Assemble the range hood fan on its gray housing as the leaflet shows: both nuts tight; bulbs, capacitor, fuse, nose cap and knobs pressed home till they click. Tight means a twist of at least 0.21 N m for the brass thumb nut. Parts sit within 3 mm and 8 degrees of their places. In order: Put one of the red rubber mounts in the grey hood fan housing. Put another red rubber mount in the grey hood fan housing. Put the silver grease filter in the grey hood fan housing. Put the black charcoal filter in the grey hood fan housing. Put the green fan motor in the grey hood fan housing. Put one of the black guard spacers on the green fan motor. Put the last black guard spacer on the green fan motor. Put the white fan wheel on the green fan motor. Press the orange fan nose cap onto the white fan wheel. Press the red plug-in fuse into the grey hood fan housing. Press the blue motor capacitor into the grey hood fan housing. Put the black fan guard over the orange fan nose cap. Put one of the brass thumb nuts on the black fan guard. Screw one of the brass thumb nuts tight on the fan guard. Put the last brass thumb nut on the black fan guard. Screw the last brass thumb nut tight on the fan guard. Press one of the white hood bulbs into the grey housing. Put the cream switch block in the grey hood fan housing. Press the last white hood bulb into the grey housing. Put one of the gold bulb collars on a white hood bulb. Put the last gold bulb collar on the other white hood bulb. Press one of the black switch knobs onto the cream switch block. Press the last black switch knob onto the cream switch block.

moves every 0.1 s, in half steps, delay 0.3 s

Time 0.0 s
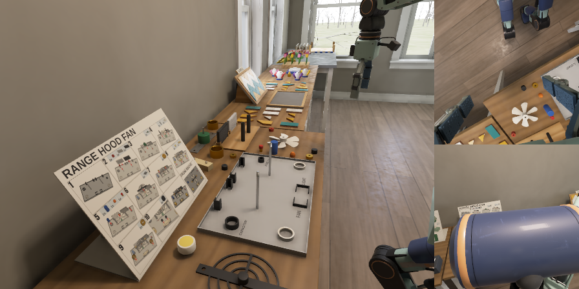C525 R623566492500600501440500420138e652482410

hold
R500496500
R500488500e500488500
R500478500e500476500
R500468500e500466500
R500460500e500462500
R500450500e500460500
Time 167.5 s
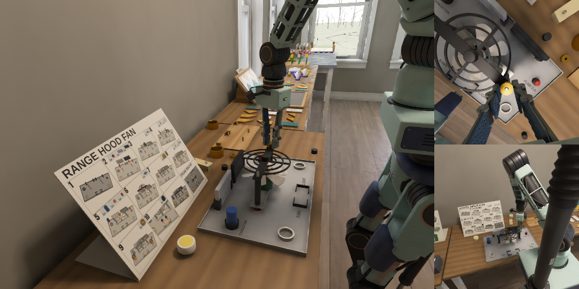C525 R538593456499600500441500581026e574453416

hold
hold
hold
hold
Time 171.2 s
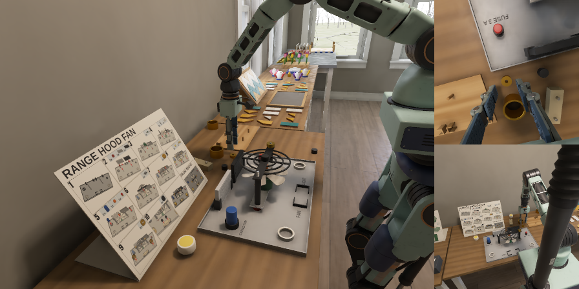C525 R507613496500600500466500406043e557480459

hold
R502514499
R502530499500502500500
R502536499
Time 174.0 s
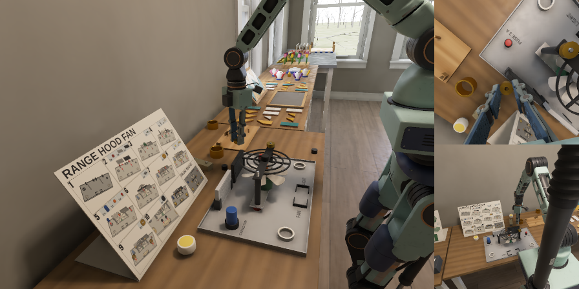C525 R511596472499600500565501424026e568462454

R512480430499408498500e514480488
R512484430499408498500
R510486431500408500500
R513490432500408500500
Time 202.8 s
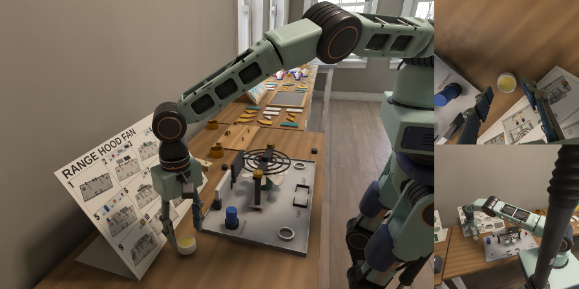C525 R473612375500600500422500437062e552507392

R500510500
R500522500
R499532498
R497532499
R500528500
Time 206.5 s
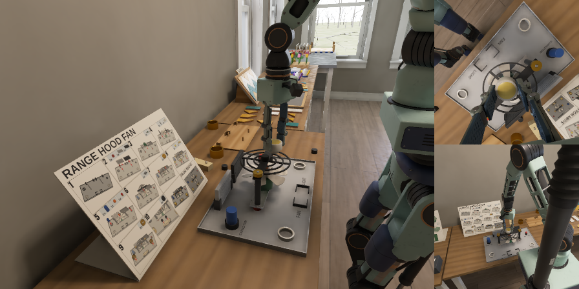C525 R538580430499600499422498438043e590442415

R558540571
R547554561
R544574558
R545586561
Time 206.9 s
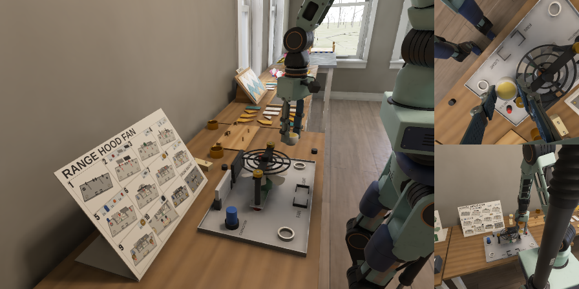C525 R554585449499600499422498438043e593439426

R543588556
R537582547
R522564532
R511544515
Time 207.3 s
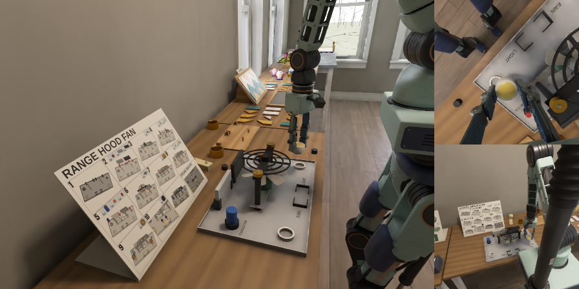C525 R564604464500600499422499438043e580449447

R504520505
hold
R500500500
hold
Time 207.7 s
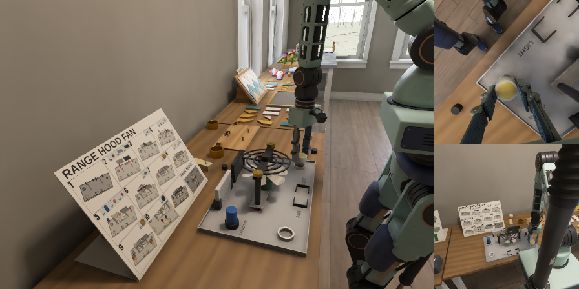C525 R568614468500600499422499438043e577457461

hold
R500504500
R500508500
R499512503
R499512503
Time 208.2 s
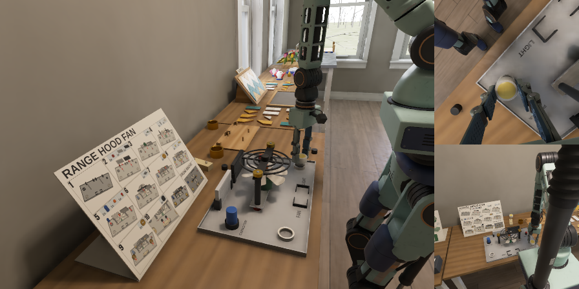C525 R567614468499600500422499438043e577457462

R500510500
R500510500
R500512500
R500512500
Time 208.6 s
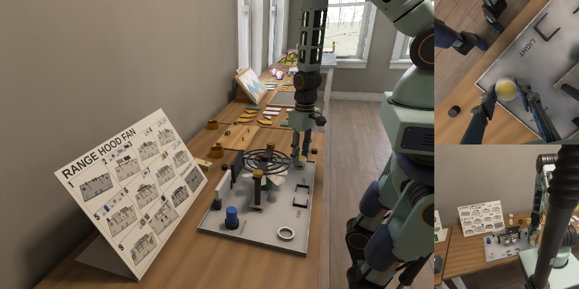C525 R567617468499600500421499438043e576459464

R500510500
R500514500
R500520500
R498500501
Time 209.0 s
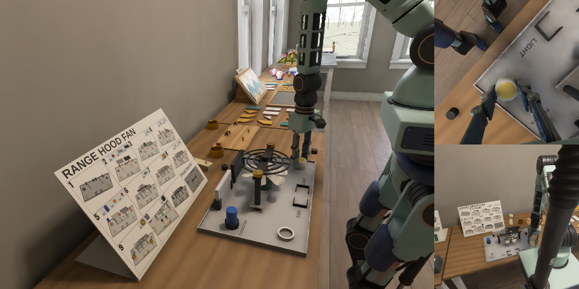C525 R567619468499600500421499438043e575461466

hold
hold
hold
hold
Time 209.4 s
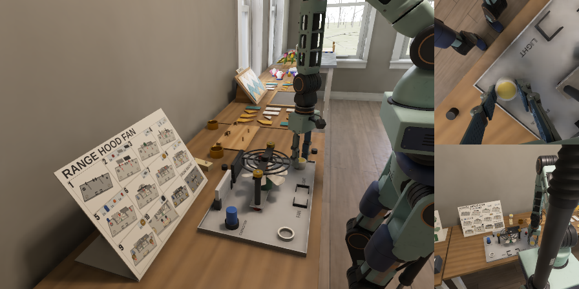C525 R567619468500600500421499438043e575461466

hold
R500500500500500500512
hold
hold
hold
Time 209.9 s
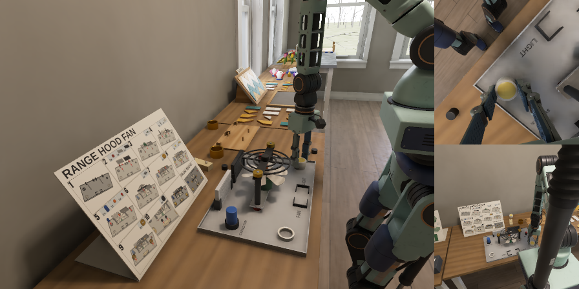C525 R567619468500600500421499438043e575461466

R502496499
R500476500
R500450500500498500500
R493420503502494499500
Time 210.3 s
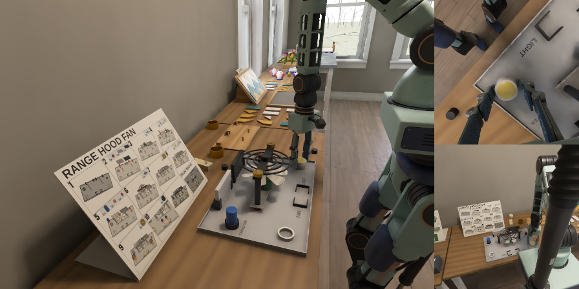C525 R567619468500600500421499438056e575461466

R483398507502490499540
R471388508500484500540
R464396513499478498540
R455418517499474498540
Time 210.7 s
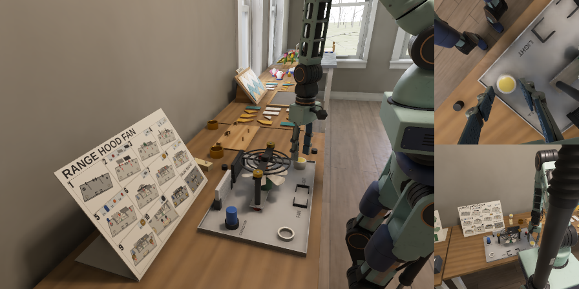C525 R567609469499600500423500437056e579453456

R448444520501468497538
R426468525502456499500
R404486529500444500500
R387500530500434500500
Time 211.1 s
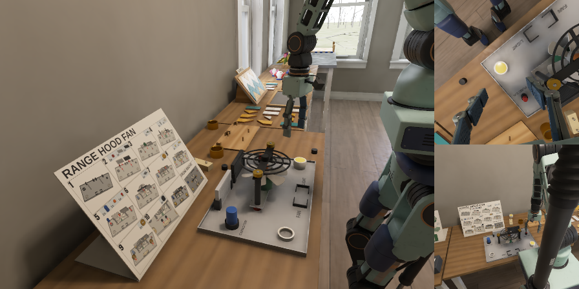C525 R560586471499600500433499426092e591441440

R378508529500428500500
R377520523500428500500
R380532520501430502500
R380540513501430502500
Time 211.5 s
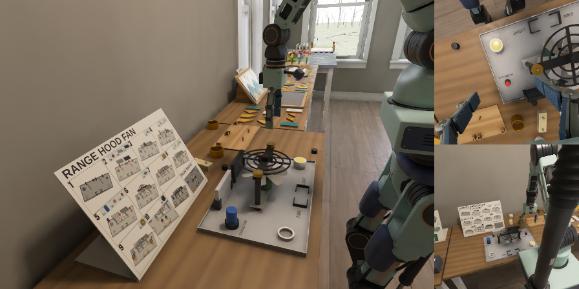C525 R540582477500600500468500405116e585445442

R380542509499432503500
R380542503500432504500
R381544500500432504500
R383546495500434504500
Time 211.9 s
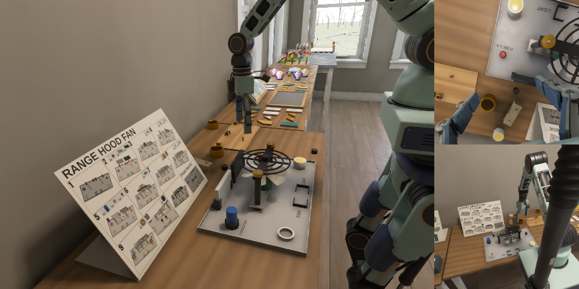C525 R514588481501600500521500402116e570459450

R389550494502440504500
R413560495502452504500
R443570494499468503500
R472564496500484504500
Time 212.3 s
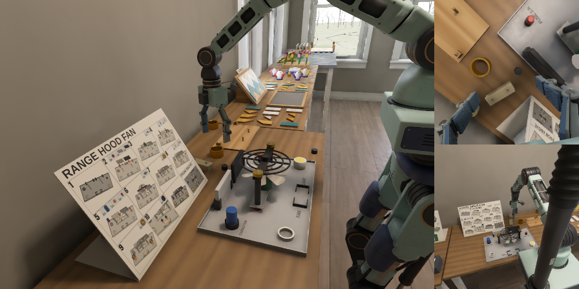C525 R488597481501600499567499426116e557479456

R490550498502496504500
R497526499
hold
R500502500
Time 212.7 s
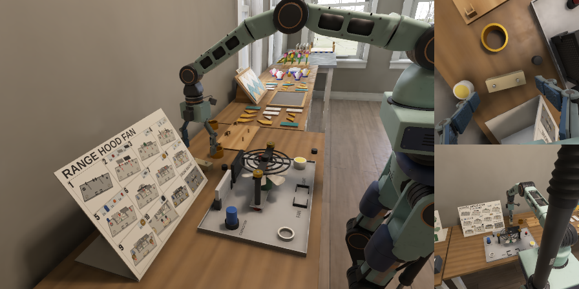C525 R475611480501600499584499446116e549500458

hold
R500502500
R500510500
R500522500
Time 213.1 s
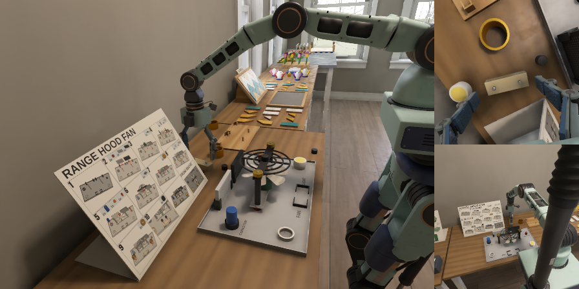C525 R474614479499600500584501445116e549502458

R499530498
R499534498500502500500
R500528500
R498520501
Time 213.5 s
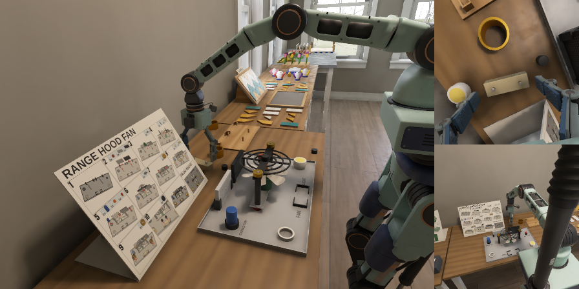C525 R474616479499600500584501445116e549504458

R500510500
hold
hold
R500500500500500500472
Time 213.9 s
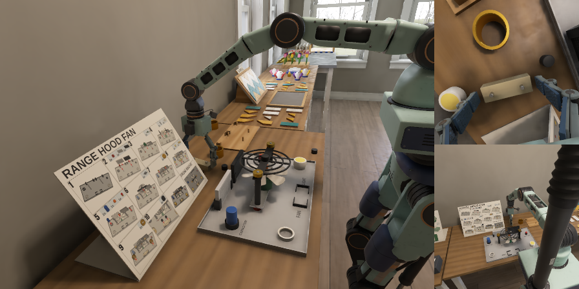C525 R474622479500600500583500445116e548509458

hold
hold
hold
hold
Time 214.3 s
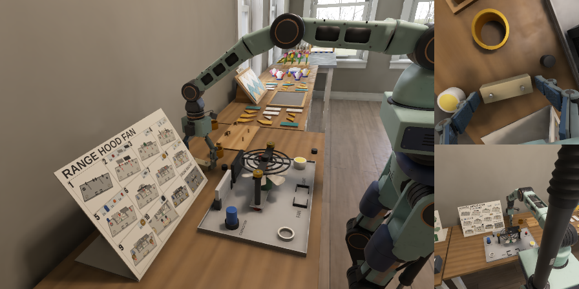C525 R474623479499600500583501445114e548509458

hold
hold
hold
R507474495500502500500e502468490
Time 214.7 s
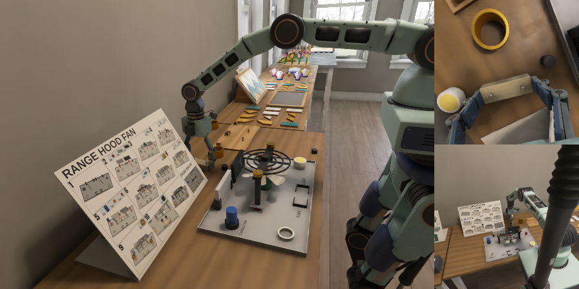C525 R474623479499600500583500445099e548509458

R515448489500508500500
R535424475500518500500
R557416461500526500500
R573412452499532498500
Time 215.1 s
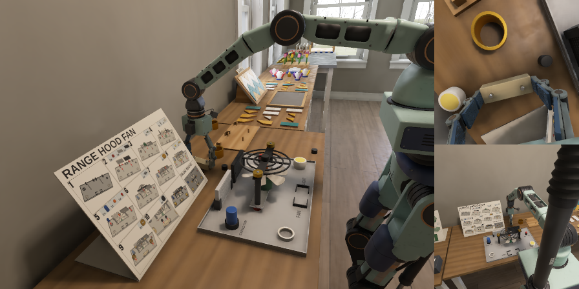C525 R475619479499600500582501443099e548507457

R582414446498536496500
R583418444498538496500
R583422444498538496500
R588434441498540496500
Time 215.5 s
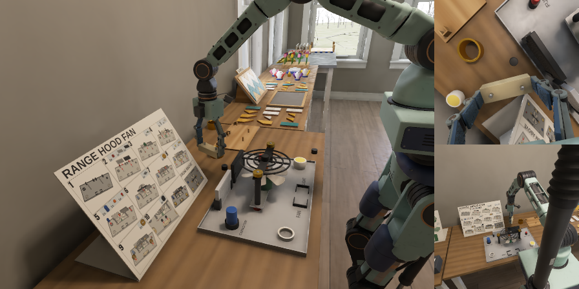C525 R490599468498600500566502425099e558475449

R595446436498544496500
R601464430498546496500
R604478428498548496500
R604490428499548498500e559452445
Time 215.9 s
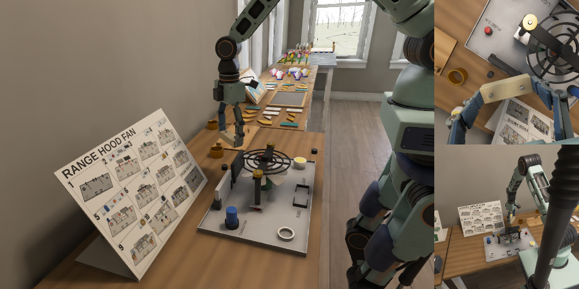C525 R507586458498600500545501411099e568459441

R606498427499550498500
R606506427501548497500
R603512431500548496500
R588524441498540496500
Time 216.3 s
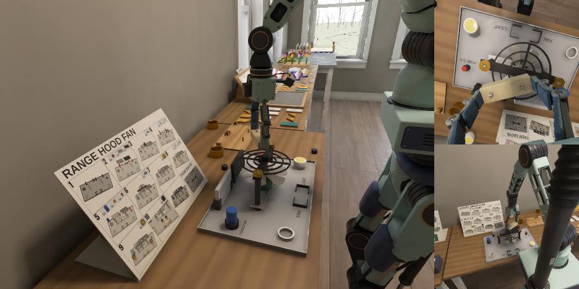C525 R529582442498600500510500401099e583445430

R571540451497534499500
R551570466499524498500
R534594477499514498500
R519608488499508498500
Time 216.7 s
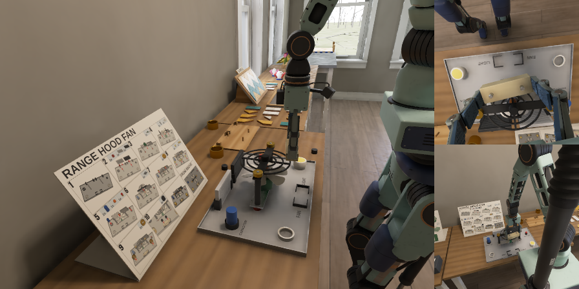C525 R550586428499600500477500403099e593440422

R508600494498504501500
R503576497
R501552497
R499526498
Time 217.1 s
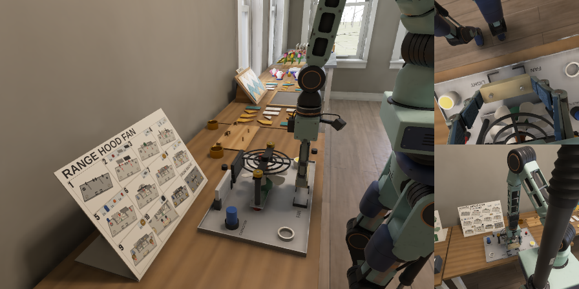C525 R557607424500600500467501406099e578449420

hold
hold
hold
hold
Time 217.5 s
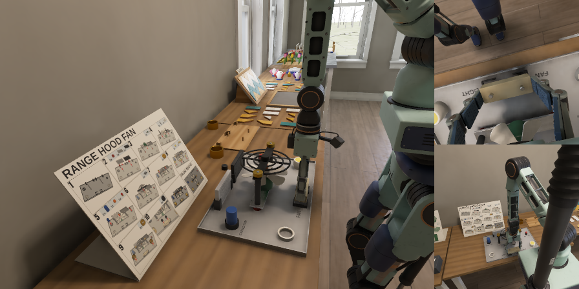C525 R557617423500600500466499406099e566459425

R502504499500502500500
R502508499
R500510500
R500510500
R500508500
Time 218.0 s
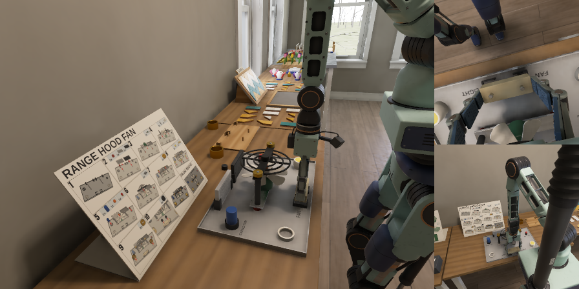C525 R557617423500600499466499406099e566460425

R500508500
R500510500
R500510500
hold
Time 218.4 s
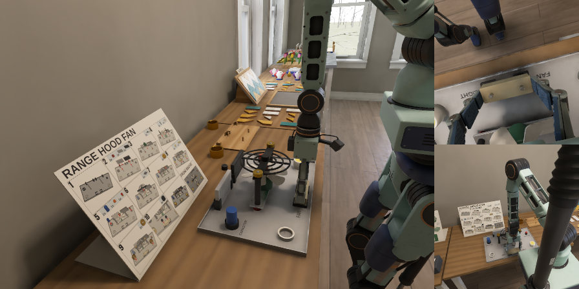C525 R557619423499600499465499406099e564462426

hold
hold
R500500500499500498511
hold
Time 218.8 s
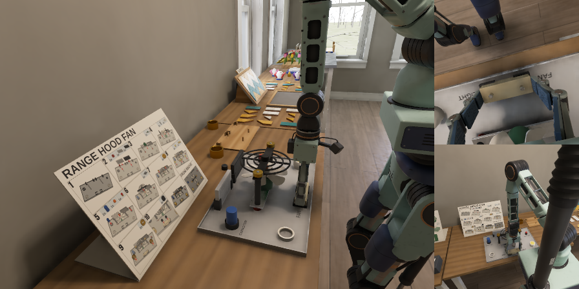C525 R557621423499600499465499406099e563463426

hold
hold
R500486500
R498462501
R494432502
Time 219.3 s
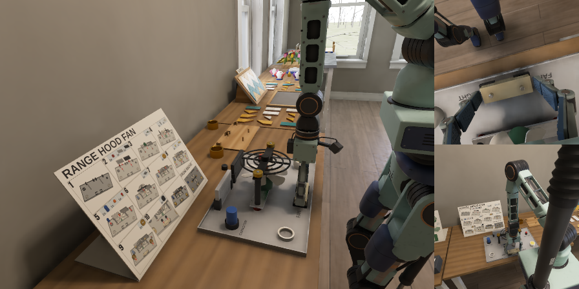C525 R557621423500600499465499406110e563463426

R490408506
R477396512
R466398518502500499500
R447416529
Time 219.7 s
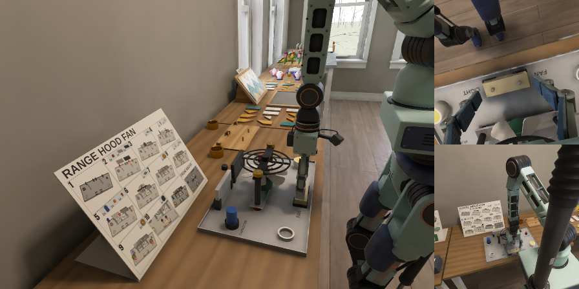C525 R557613424500600499465499406110e570456424

R426440540
R409464551
R397480559
R398498556501500502500
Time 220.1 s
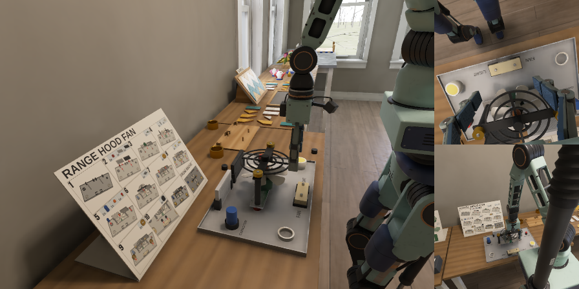C525 R550591428500600499465499406110e587443420

R406512550
R424520541
R447524529e459536506
R472518516
